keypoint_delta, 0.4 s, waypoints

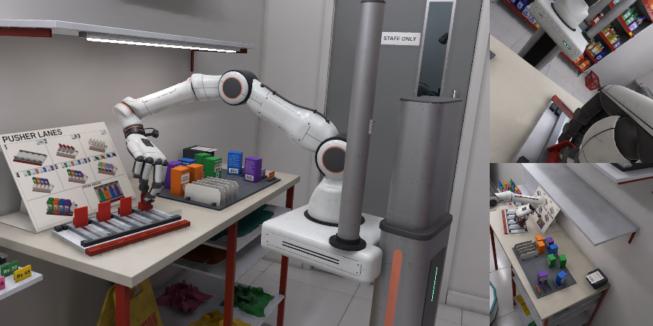R -286 436 1401, -9 97 -22, 75 -7 -65, 0, tips 21 55 176, 34 76 178, 10 76 178, -14 61 79, -31 60 72. Base. Camera 513, 1 22 98, 100 -5 0

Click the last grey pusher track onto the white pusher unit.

R500517500t505540481i495481492m497479488r499500500l501499501 B500500500
